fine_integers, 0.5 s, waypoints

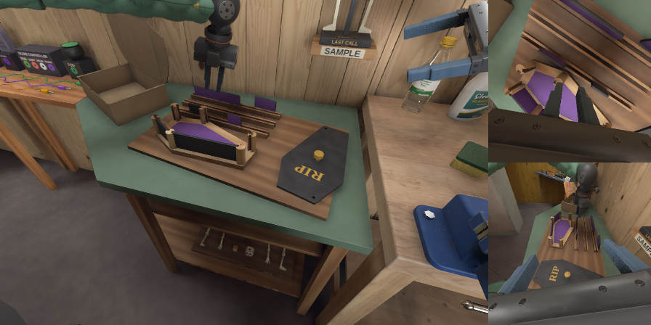R 614 -187 260, 20 90 -38, 96 -9 28, 110. L 763 238 89, 1 20 -98, 8 -98 -19, 24. Camera 142 15 399, 71 15 -69, 20 -98 0
61419,-18653,26014,-15044,-16503,-12891,11000,76310,23830,8864,-29433,-1188,-222,2357

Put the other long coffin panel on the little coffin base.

61413,-18657,26010,-15037,-16495,-12884,11000,80791,24097,10882,-25799,-8175,-3103,2357
